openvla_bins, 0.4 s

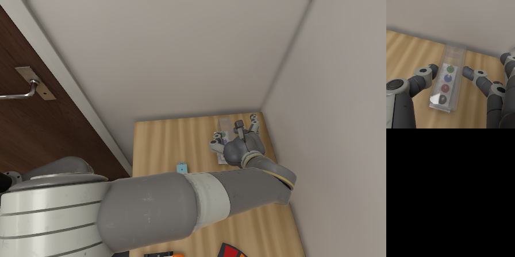R 117 19 740, -19 -36 91, 96 -28 9, 40, tips 0 -33 176, 30 95 176, 0 30 178, -30 95 176. Camera 763, 0 -50 -87

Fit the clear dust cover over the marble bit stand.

128 132 134 126 130 129 42 128 128 128 128 128 128 128 128 128 128 128 128
